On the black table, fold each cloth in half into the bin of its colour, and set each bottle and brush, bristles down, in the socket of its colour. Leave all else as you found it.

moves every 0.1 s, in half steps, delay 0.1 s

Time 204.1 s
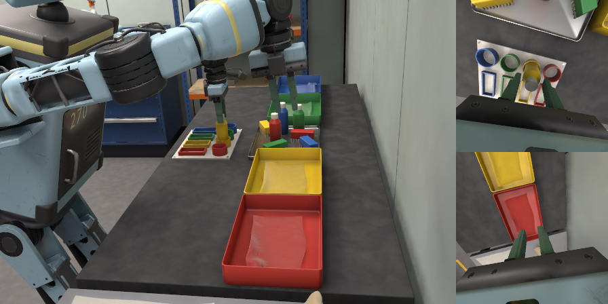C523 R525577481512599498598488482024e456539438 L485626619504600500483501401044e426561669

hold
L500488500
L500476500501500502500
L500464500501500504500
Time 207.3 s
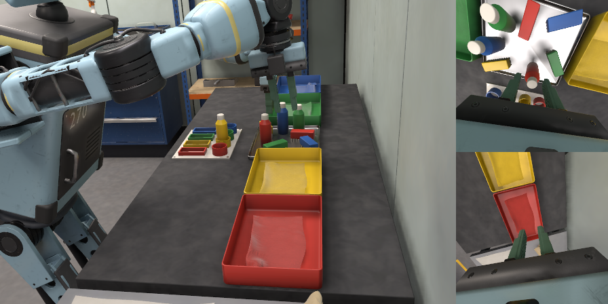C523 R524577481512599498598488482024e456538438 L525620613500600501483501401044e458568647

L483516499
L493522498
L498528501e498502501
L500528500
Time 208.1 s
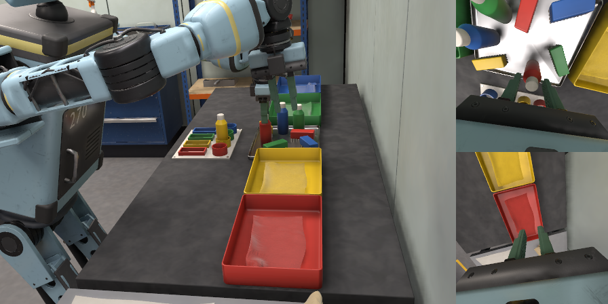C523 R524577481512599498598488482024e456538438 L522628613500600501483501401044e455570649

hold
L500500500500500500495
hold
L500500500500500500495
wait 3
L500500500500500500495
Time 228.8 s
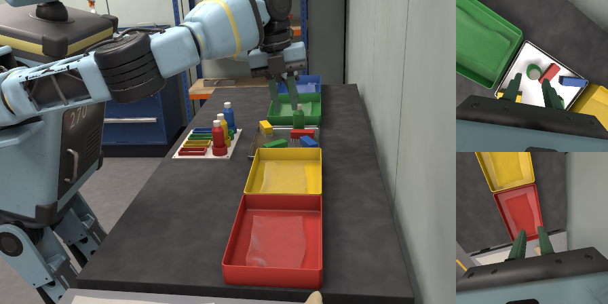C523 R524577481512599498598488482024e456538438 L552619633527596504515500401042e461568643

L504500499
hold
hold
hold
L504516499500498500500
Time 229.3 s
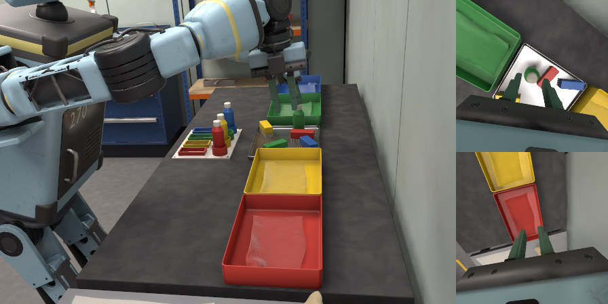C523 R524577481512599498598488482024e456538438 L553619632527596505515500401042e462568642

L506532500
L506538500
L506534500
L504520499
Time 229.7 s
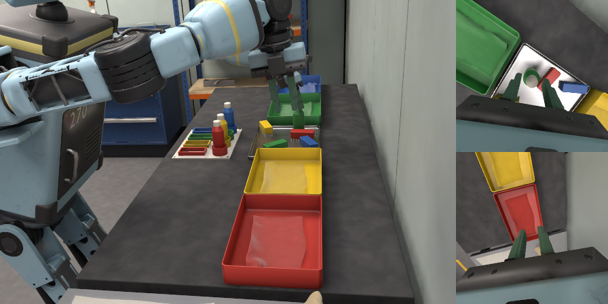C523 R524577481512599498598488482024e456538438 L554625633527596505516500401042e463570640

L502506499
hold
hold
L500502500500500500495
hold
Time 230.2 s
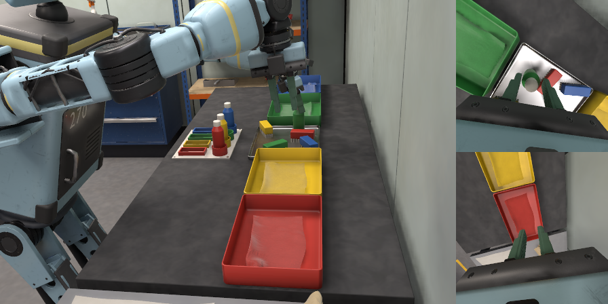C523 R524577481512599498598488482024e456538438 L554627632527596505516500401042e463571639

L500500500500500500495
hold
L500498500500500500495
hold
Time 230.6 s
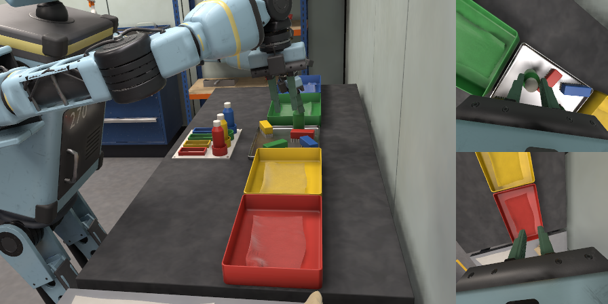C523 R524577481512599498598488482024e456538438 L554627632527596505516500401030e463571639

L500502500500500500495
hold
L500502500500500500495
L500502500500500500504
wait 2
L501498502
L501496502
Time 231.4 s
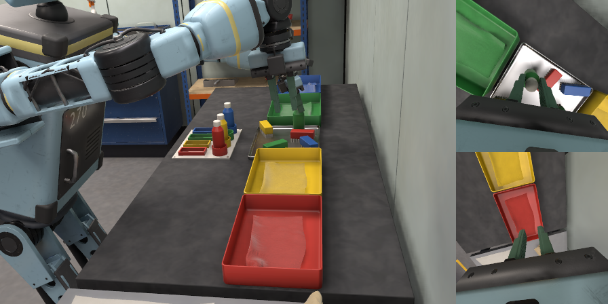C523 R524577481512599498598488482024e456538438 L554627632527596505516500401028e463571639

L500494500
L500494500500500500504
L501490502500500500504
L502486501
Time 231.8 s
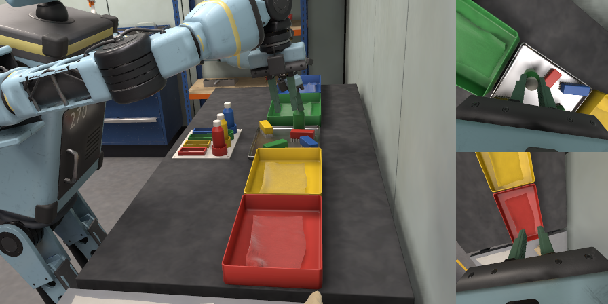C523 R524577481512599498598488482024e456538438 L554626633527596505516500401024e463570640

L500480500500500500504
L499476498
L496466499
L494460500
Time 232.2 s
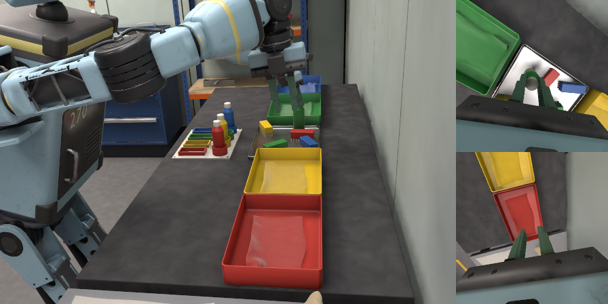C523 R524577481512599498598488482024e456538438 L554622632527596505516500401023e463569640

L485464500500504500500
L476474496500508500500
L462482492500510500500
L451488487498512501500e463490544
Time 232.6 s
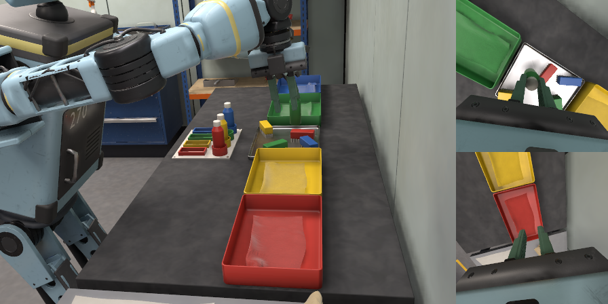C523 R525577481512599498598488482024e456538438 L549614632528596504511501401023e459567646

L440490488498512501500
L437492489500512500500
L438496493500512500500
L441500498499512502500
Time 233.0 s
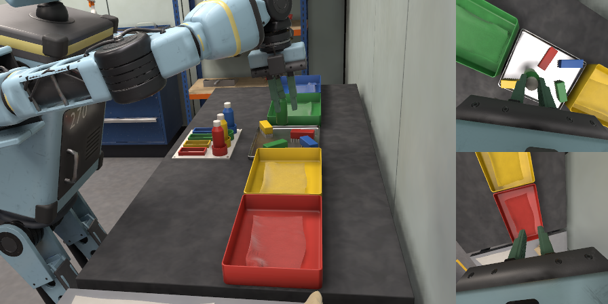C523 R524577481512599498598488482024e456538438 L535613629528596501502501400023e448565656

L445500503499510502500
L445500503500510500500
L445502503500510500500
L445502503500510500500
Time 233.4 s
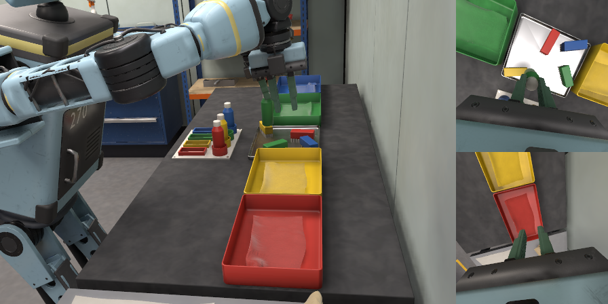C523 R524577481512599498598488482024e456538438 L525613630528596499495500400023e441564662

L445502503500510500500
L445502505498510501500
L445504505498512501500
L443502506501510502500
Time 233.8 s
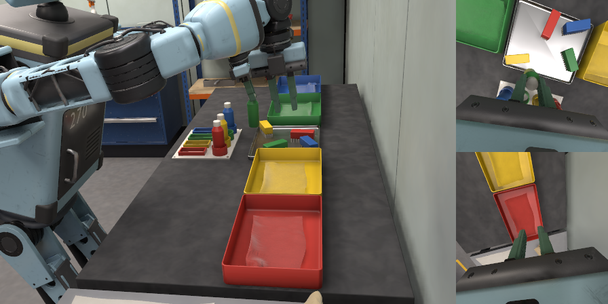C523 R524577481512599498598488482024e456538438 L511614631528596496486500401023e428560669

L443502506
L445502505500502500500
L446504507
L446504509
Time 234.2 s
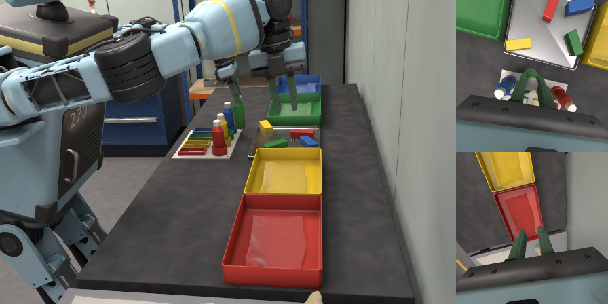C523 R524577481512599498598488482024e456538438 L499615632528596496483500401023e417556672

L450504508
L458504508
L469504507
L478502504
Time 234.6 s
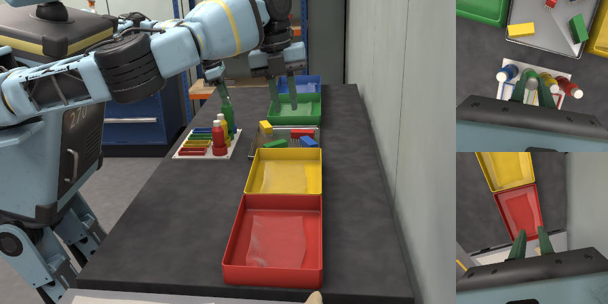C523 R524577481512599498598488482024e456538438 L490616634527596496483500401023e410552674

hold
L496500501
L500500500
hold
hold
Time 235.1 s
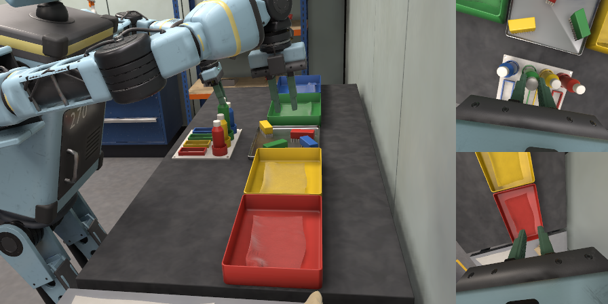C523 R524577481512599498598488482024e456538438 L488616634527596496483500401023e407551674

hold
L501500502
L502502501
L503504503
L501504502
L501506502
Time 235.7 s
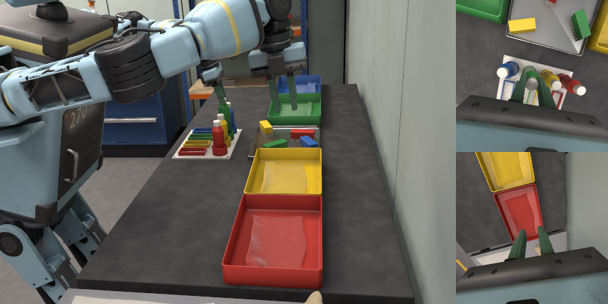C523 R524577481512599498598488482024e456538438 L489617635527596496484500401023e408551674

L500510500
L500512500
L500510500
L500506500
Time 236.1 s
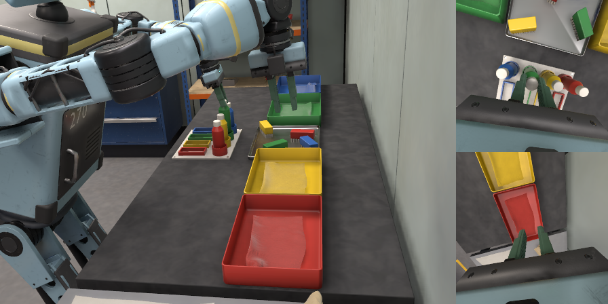C523 R524577481512599498598488482024e456538438 L489619635527596496484500401023e408551674

hold
hold
hold
L500506500
L498516501
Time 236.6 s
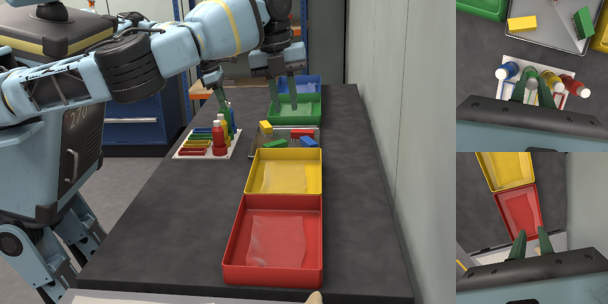C523 R524577481512599498598488482024e456538438 L489619635527596496484500401023e408551674

L498520501
L500518500
L501518498
L499516498
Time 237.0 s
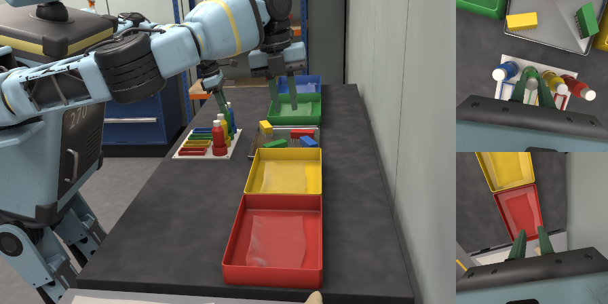C523 R524577481512599498598488482024e456538438 L489624635527596496484500401023e409552674

L498510501
hold
hold
hold
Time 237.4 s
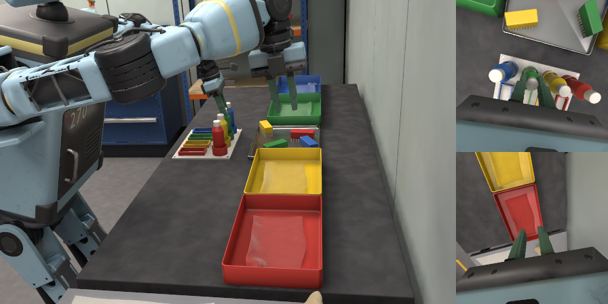C523 R524577481512599498598488482024e456538438 L489626635527596496484500401023e410552674

L502500499500500500521
hold
hold
hold
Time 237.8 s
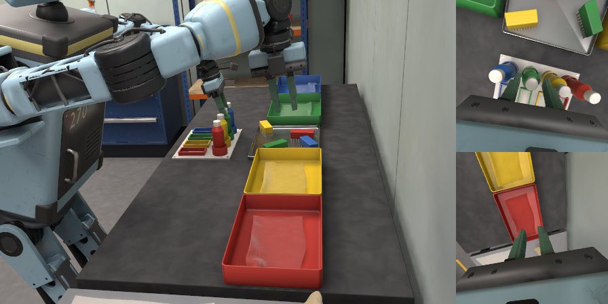C523 R524577481512599498598488482024e456538438 L489626635527596496484500401044e410552674

hold
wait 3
L500482500
L500464500
L500456500501502502500
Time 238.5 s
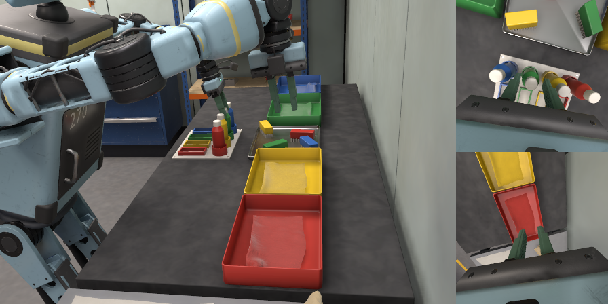C523 R524577481512599498598488482024e456538438 L489623635527596496484500401044e409551674

L502460499501508502500
L511474501504518505500
L522490504507528509500
L537498504507532509500
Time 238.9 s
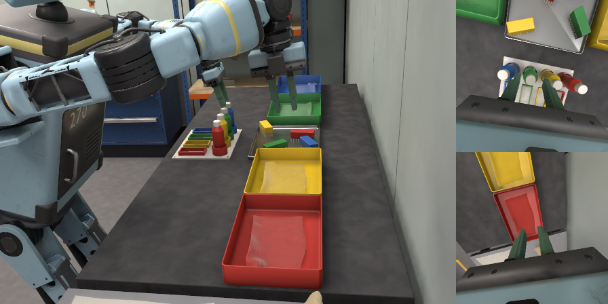C523 R524577481512599498598488482024e456538438 L490616635524597495474502403044e411553674

L548498507507532509500
L552500508507534510500
L554500508507534509500e563526480
L552500508507532509500e559518479
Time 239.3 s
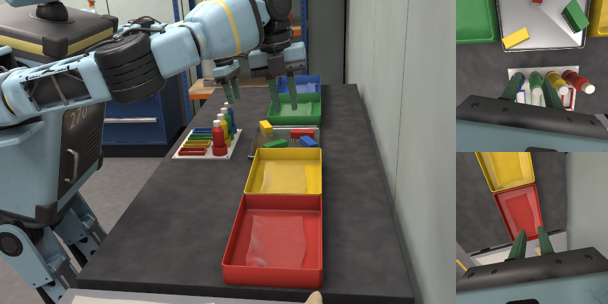C523 R524577481512599498598488482024e456538438 L501616636516599495450503413044e424559670

L548500507507532509500
L540504508507534509500
L536506509506534507500
L534512509504534505500
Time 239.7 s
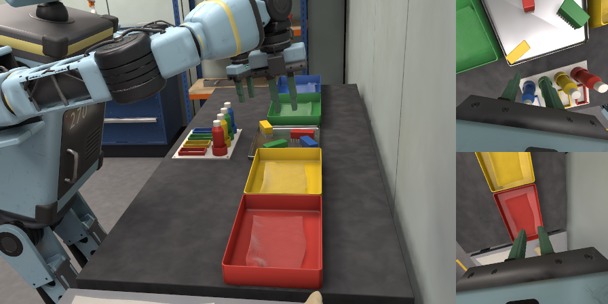C523 R524577481512599498598488482024e456538438 L511616638508600496430503429044e435562665

L534518509504534505500
L532522510505534505500
L530526510506534507500
L529530508506534507500
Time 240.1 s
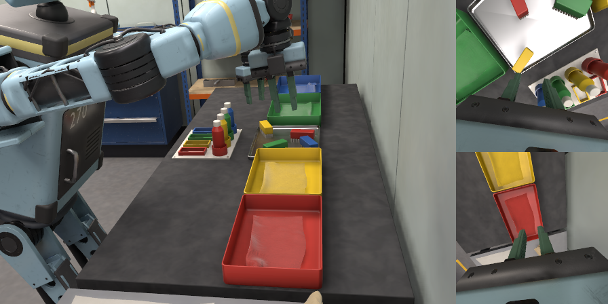C523 R524577481512599498598488482024e456538438 L517619640504600497415502447044e441564662

L527536507505534505500
L523546506503532503500
L518552505501528502500
L513548503500520500500
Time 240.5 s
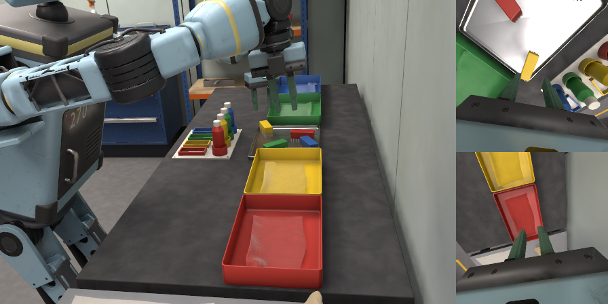C523 R524577481512599498598488482024e456538438 L523629642499600500404499473044e449569655

L509538502499514498500
L504520501
hold
hold
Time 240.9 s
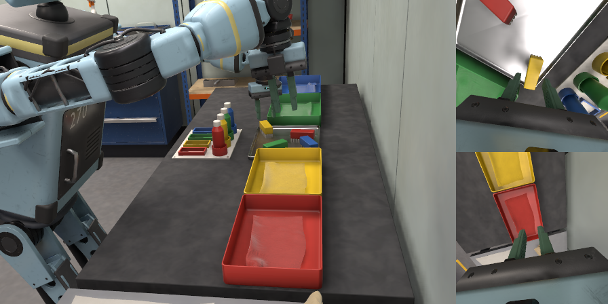C523 R524577481512599498598488482024e456538438 L525636642500600500402500481044e450571654

hold
hold
L500514500
L500526500
L498532499
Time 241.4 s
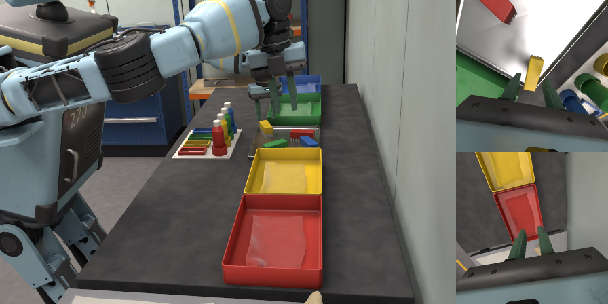C523 R524577481512599498598488482024e456538438 L525638642500600500402500481044e450572654

L498532501
L498532501
L499528498e505504495
L499518498
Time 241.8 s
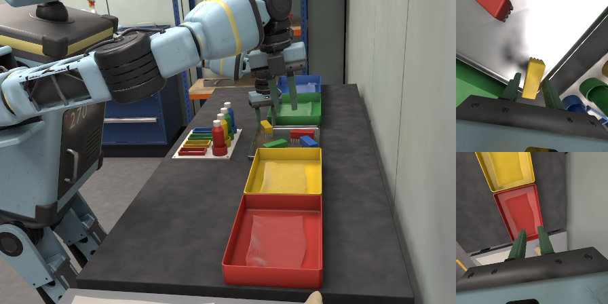C523 R524577481512599498598488482024e456538438 L525645642500600500402500481044e450574653

hold
hold
hold
L500500500500500500493
hold
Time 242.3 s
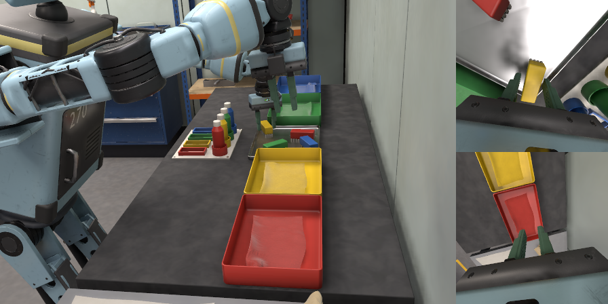C523 R524577481512599498598488482024e456538438 L525646642500600500402500481044e450574652

hold
L500500500501500502493
hold
L500500500502500499493
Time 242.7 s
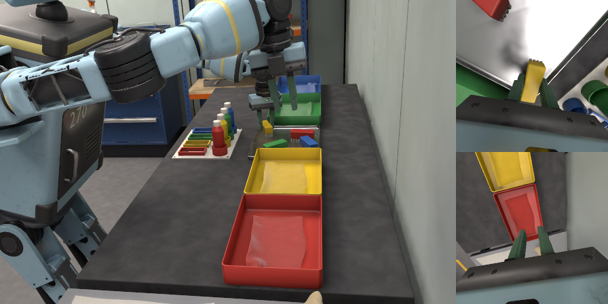C523 R524577481512599498598488482024e456538438 L525646642499600500402499481030e451575652

hold
L499500502500500500493
L499500502498500501504
L500500500
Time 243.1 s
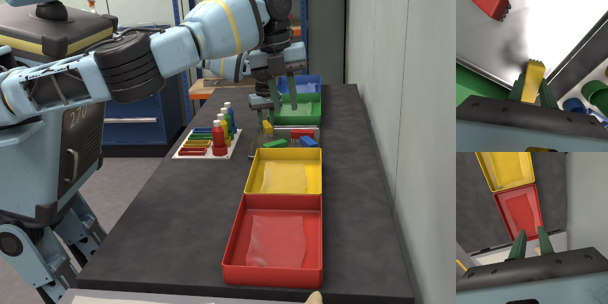C523 R524577481512599498598488482024e456538438 L525646642500600500402500481029e451574652

hold
hold
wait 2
L500488500
L500474500
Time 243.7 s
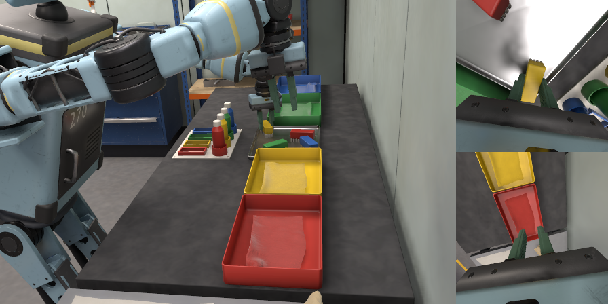C523 R524577481512599498598488482024e456538438 L525646642500600500402500481029e451575652

L500460500
L500450500500498500500
L498444499502486499500
L492442494502476499500
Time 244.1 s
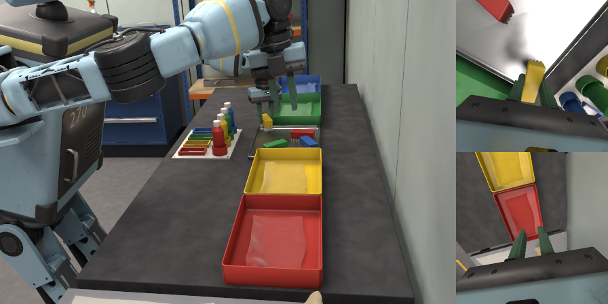C523 R524577481512599498598488482024e456538438 L525638642500600500402500480029e450572654

L484442488500472500500
L477442486500472500500
L472446483500472500500
L469452480500472500500
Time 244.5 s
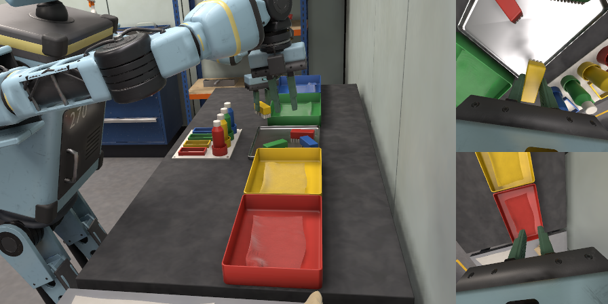C523 R524577481512599498598488482024e456538438 L521625639500600501408500462029e447567657

L467458478500472500500
L465466479498472501500
L465478481498472501500
L466484483500472500500
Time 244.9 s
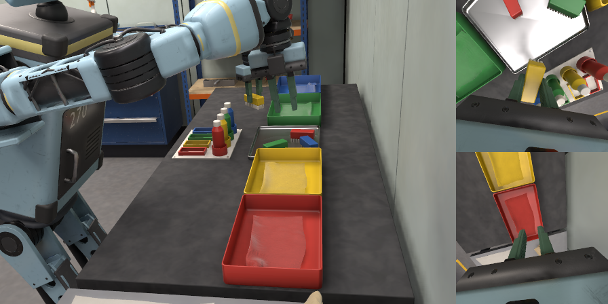C523 R524577481512599498598488482024e456538438 L513616634500600500420500441029e441564662

L464488483500472500500
L462490484500472500500
L462492482500474500500
L460494482500474500500
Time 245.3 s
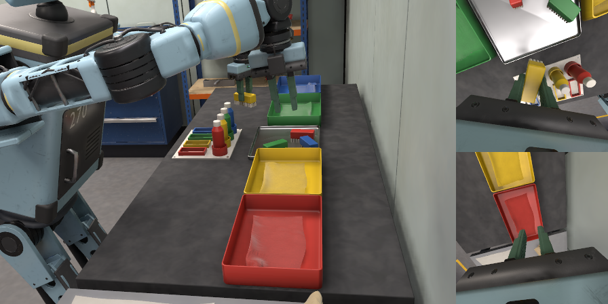C523 R524577481512599498598488482024e456538438 L505613631500600501434501425029e436562665

L456494483500472500500
L454494484498472501500
L451494483498472501500
L448496484500472500500
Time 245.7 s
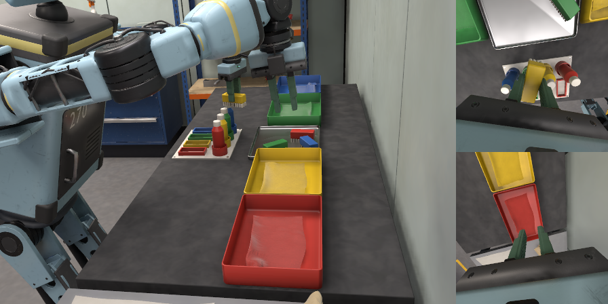C523 R524577481512599498598488482024e456538438 L496612627500600500449500414029e431561667

L444500487500474500500
L438502486500476500500
L430504487500478500500
L424508488500480500500
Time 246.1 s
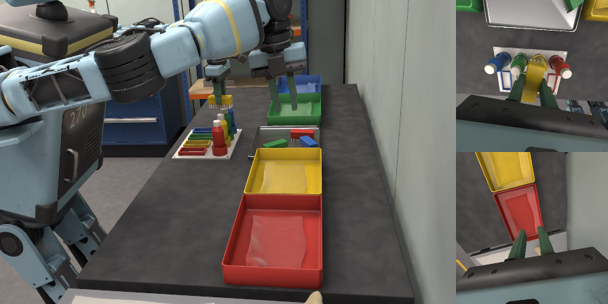C523 R524577481512599498598488482024e456538438 L484612624500600501467501406029e423558671

L429512491498482501500
L438520495498484501500
L452536499
L463554502
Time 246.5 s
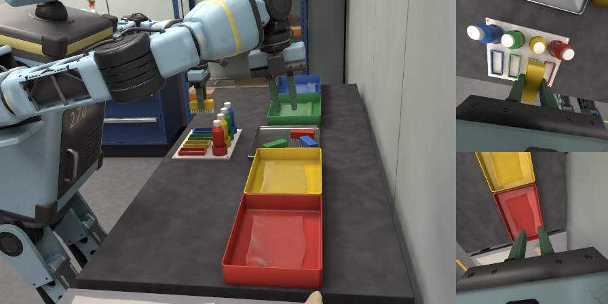C523 R524577481512599498598488482024e456538438 L469615622500600500481500402029e412553673

L476566503
L484574502
L490568501
L494556502
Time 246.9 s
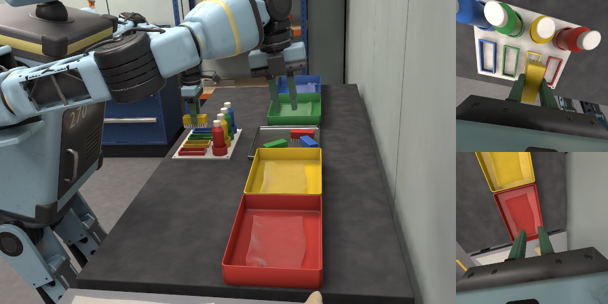C523 R524577481512599498598488482024e456538438 L462629623500600500482500402029e410552674

L498542501
L500528500
L498514501
hold
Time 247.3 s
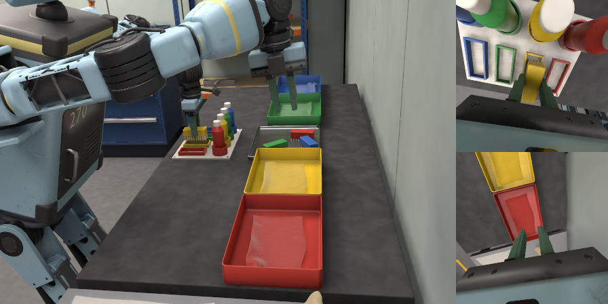C523 R524577481512599498598488482024e456538438 L462639623500600500482500402029e412555673

L500500500
hold
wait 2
L501500502
L501502502
